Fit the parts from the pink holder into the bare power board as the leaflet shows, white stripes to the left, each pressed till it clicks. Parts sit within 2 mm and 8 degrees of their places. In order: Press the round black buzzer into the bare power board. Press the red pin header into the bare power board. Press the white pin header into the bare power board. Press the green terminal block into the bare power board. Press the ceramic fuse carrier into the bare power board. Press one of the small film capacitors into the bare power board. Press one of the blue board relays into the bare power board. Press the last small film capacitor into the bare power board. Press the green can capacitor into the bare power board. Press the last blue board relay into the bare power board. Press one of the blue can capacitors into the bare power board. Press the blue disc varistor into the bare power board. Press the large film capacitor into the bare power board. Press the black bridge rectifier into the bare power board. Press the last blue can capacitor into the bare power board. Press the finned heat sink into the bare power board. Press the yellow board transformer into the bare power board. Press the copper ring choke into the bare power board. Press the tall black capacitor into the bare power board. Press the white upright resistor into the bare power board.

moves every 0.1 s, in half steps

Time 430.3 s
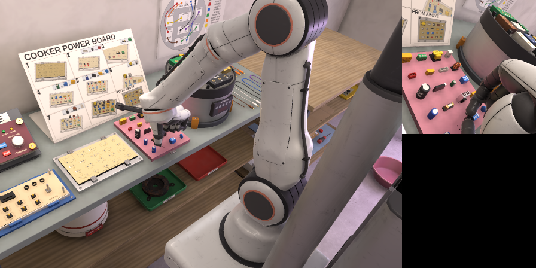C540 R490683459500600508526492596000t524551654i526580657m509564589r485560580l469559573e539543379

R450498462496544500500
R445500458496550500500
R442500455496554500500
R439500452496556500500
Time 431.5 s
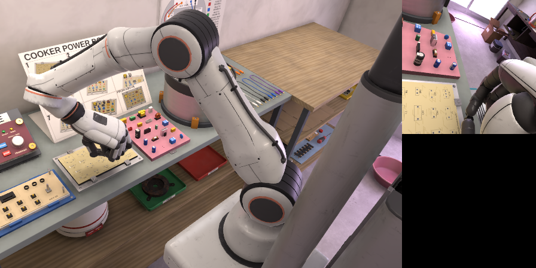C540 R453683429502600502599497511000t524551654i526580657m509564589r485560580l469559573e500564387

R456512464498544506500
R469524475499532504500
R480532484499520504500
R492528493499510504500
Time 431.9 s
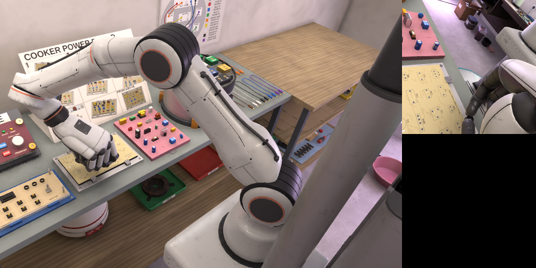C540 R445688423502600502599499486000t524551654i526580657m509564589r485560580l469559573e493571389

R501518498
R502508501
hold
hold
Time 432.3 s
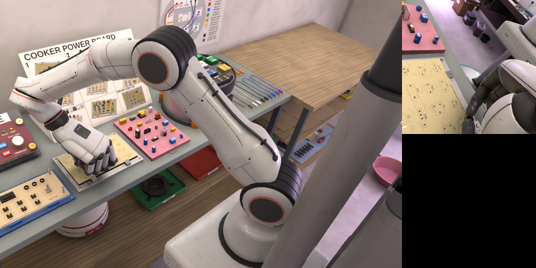C540 R444690423500600501599500484000t524551654i526580657m509564589r485560580l469559573e493572390

hold
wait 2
R504498500
R506498500
hold
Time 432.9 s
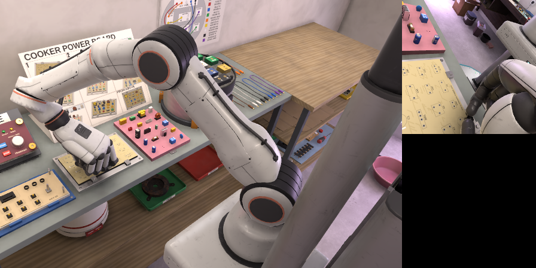C540 R445690423500600501599500484000t524551654i526580657m509564589r485560580l469559573e493572390

hold
hold
R502500505500502500500
R504504508
R504506508
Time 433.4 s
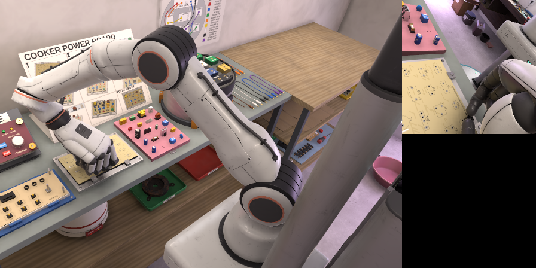C540 R445691424501600501599500484000t524551654i526580657m509564589r485560580l469559573e493573391

R503504503
R502504501
hold
R503502499
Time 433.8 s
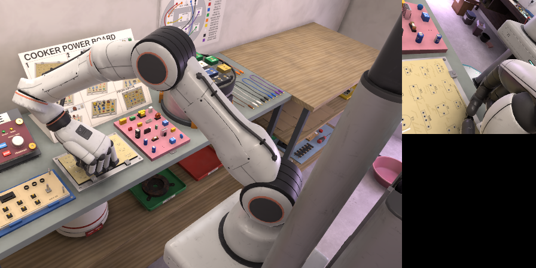C540 R445692424500600501599500484000t524551654i526580657m509564589r485560580l469559573e492573391

Rt502508496r500501499
R503502499
hold
R502500501
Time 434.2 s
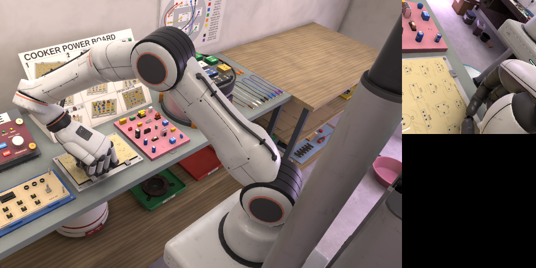C540 R445693424500600501599500484000t525551654i526580656m509564589r486561580l469559573e492573391

hold
hold
hold
R504500501t501506498i501495498
Rt500502499i500498499
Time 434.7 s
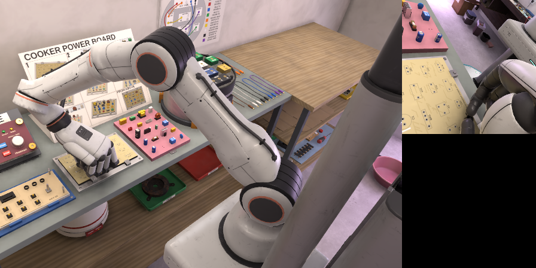C540 R445693424500600501599500484000t525551654i526580657m509564589r486561580l469559573e492573391

Rt500499500i500501500
Rt500499500
Rt500498500i500502500
Rt500497500i499502500
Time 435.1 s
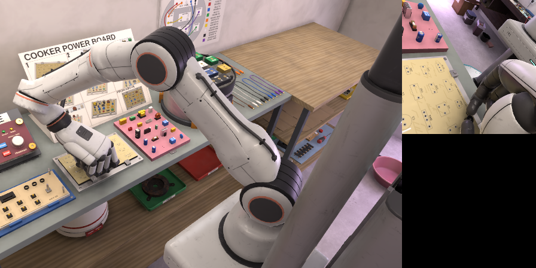C540 R445693424500600501599500484003t525549655i526582657m509564589r486561580l469559573e492573391

Rt500494501i499507500m500499502r500499502l500499502
Rt500496500i499506500m500499508r500496504l500500504
Rm500497510r500497509l500499505
Rm500499510r500499506l502496506
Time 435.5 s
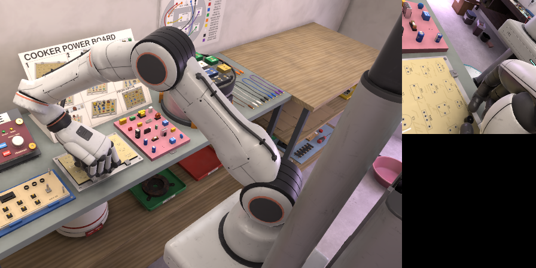C540 R445693424500600501599500484009t524545655i525589657m509561598r486557587l469558577e492573391

Rm500500507r500500504l502496505
Rm500500503r500500503l501498504
R503496499m500500503r500500503
R503494499r500500503l500500502
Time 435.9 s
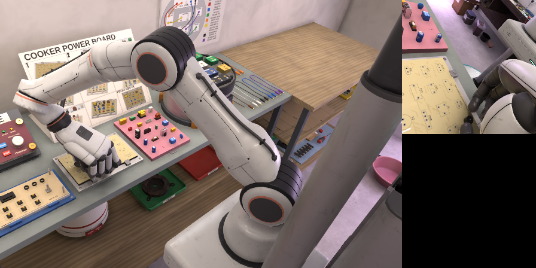C540 R445693424500600501599500484009t524544655i525589657m509561604r486557591l470555582e492573391

R502490501498502499500r500500503l500500502
R500486500498504493500
R500486500498506489500
R510490495r500500501
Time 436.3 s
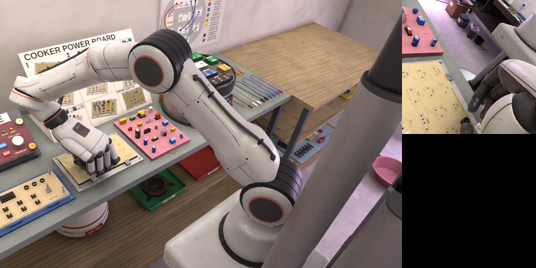C540 R445691424506600500598494481009t524545655i525589657m509561605r486557593l469555584e491575392

R523492496
R527494495500500500500
R520500497
R511504498
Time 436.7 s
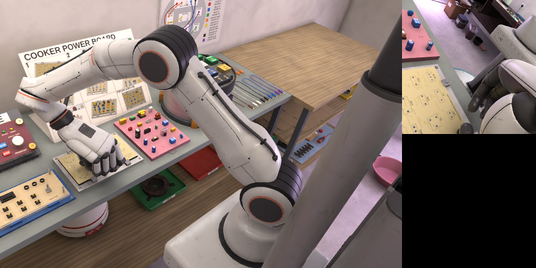C540 R449690423506600500598494480009t524545655i525589657m509561605r486557594l469555584e493573391

R506508500
R504510501
R502508501
R503508499
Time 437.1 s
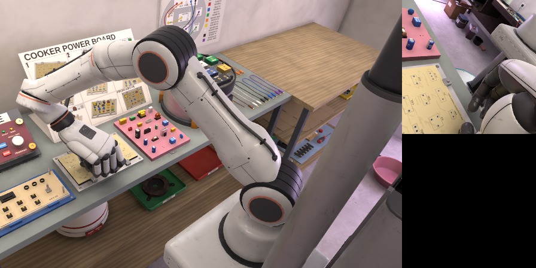C540 R449692423506600500598494480008t524546653i525589657m509561605r486557594l469555584e493573392

R504510500
Rt500499502
Rt500498503
hold
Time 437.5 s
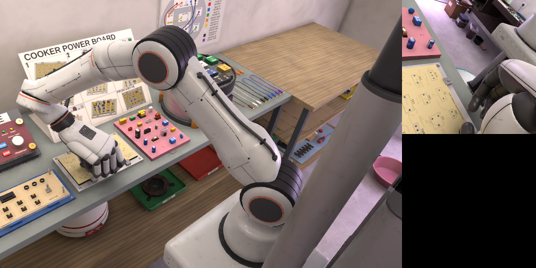C540 R449692423505600500598495480008t524546653i525589657m509561605r486557594l469555584e493573392

R505506498499500497500t500498504
hold
hold
R504502500t500497503
R504496500
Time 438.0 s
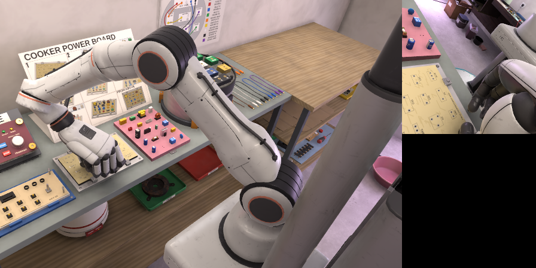C540 R449691423506600500598494480008t524546655i525589657m509561605r486557594l469555584e493573392

R504488500
R504480500
R503468499t500500499
R503462499t500501498
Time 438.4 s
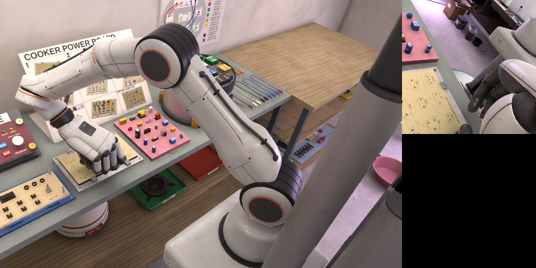C540 R450688423506600500598494480010t524543656i525589657m509561605r486557594l469555584e494571391

R502458501
R502462501t500501499
R503478499
R503492499
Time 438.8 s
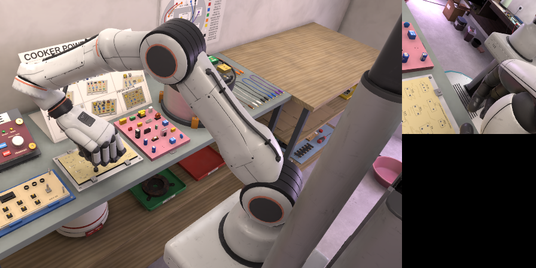C540 R450680423506600499598494481009t524545655i525589657m509561605r486557594l469555584e496569390

hold
hold
hold
Rt500496505i498506507
Rt500481518i496524519
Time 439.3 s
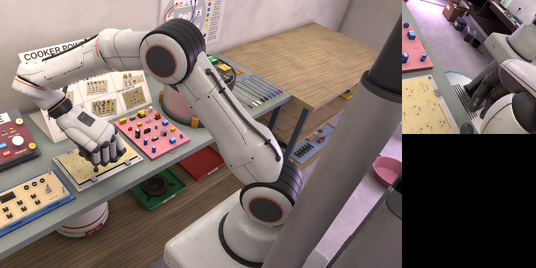C540 R450680423507600500598494480011t524544656i524591659m509561605r486557594l469555584e496569390

Rt501461522i495545520
Rt501448513i499544510
Rt498461502i502531499
Rt497480497i502513497
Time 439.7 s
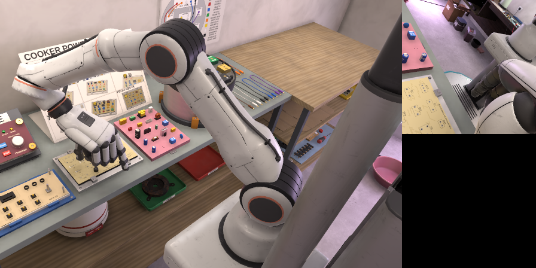C540 R450680423507600500598493480091t524490677i521644678m509561605r486557594l469555584e496569390

Rt497494498
hold
hold
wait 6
R504492506500502500500t500510502i500496501
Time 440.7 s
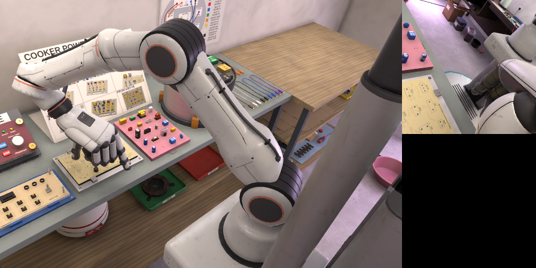C540 R450680423507600500598493480097t522484675i522645677m509561605r486557594l469555584e496569390

R506486513499504502500t500516502i500491501
R506484519497506501500t500516501i500490500
R506486524497508501500t500512500i500495498
R509492533497512501500t500511500
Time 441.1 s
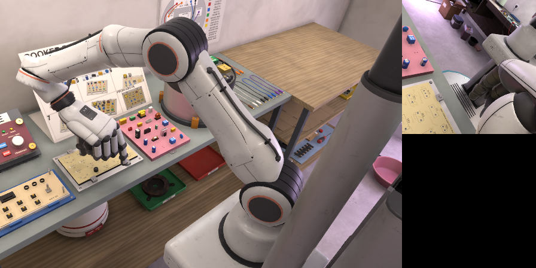C540 R450678427506600498597494476072t522503677i522631679m509561605r486557594l469555584e497569392

R512492541497514501500t500513500i500495499
R514494548497516503500t500512500i500489500
R515496552497518503500t500510500i500487500
R516498555495520502500t500509500i500488500
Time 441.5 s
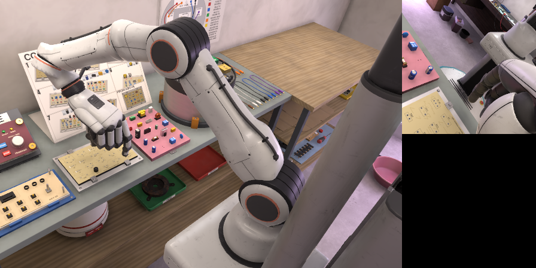C540 R453676437504600495593494464052t522517677i522621678m509561605r486557594l469555584e499571399

R515498557495520502500t500509500i500488500
R514498559497520503500t500508500i500488500
R514498559497520503500t500508500i500488500
R516500559496520505500t500509500i500488500
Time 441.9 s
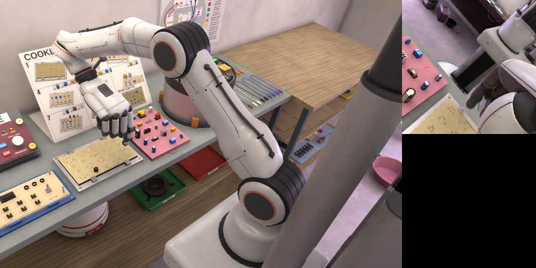C540 R455676449501600490587494451034t522528677i522605678m509561605r486557594l469555584e500577409

R518500560496520505500t500510500i500488500
R516498559499520504500t500510500i500488500
R515498557499518504500t499511500i500488500
R515498557498520506500t499511500i500489500
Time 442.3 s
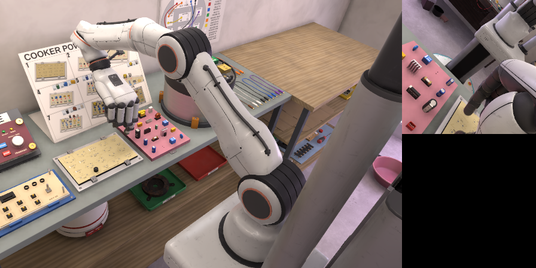C540 R458676462497599488579494438014t522541677i522590678m509561605r486557594l469555584e502583418

R516500553498518506500t500509500i501494500
R514500548499516504500t500505500i500497500
R511500545499516504500t500502499i500497499
R509502538499512504500t500501500i500499500
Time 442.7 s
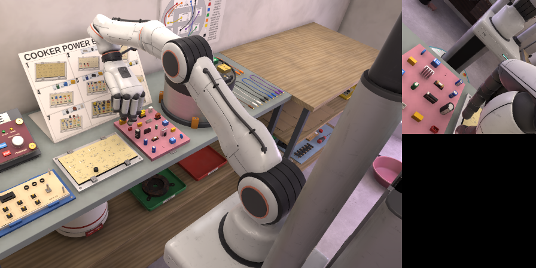C540 R461676473493599486570495428001t521549677i522583678m509561605r486557594l469555584e504591426

R508504529499510504500
R506506519499508502500
R504512517501506503500
R503526510
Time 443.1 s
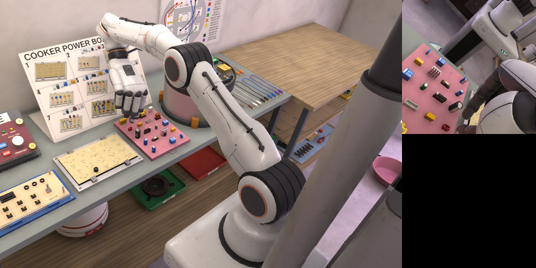C540 R462678479490598485565495424001t521550677i523583678m509561605r486557594l469555584e506596430

R503536503
R501532498
R501520498
R501508498500500500500
